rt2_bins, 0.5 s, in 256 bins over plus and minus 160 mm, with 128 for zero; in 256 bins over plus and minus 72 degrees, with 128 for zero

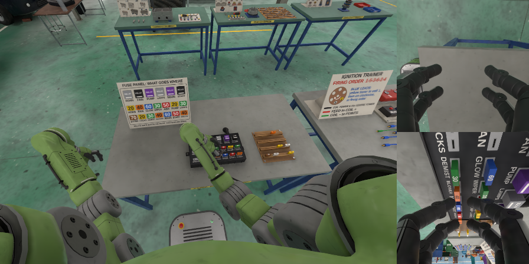R 442 -153 104, 0 -57 -82, 100 0 0, 15, tips 18 -17 146, 18 14 146, -18 13 146, -18 -13 146. L 415 464 131, 0 0 -100, 100 1 0, 60, tips 19 38 147, 18 -38 147, -18 -37 147, -18 38 146. Base. Head -7 56. Camera 103 -6 813, 55 -7 -83, -12 -99 0

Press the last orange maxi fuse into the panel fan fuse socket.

0 152 45 128 128 128 128 220 128 131 128 128 129 128 128 128 128 128 127 128 128 128 128 128 128 128 134 128 128 128 128 128 128 128 128 128 128 128 128 128 128 128 128 128
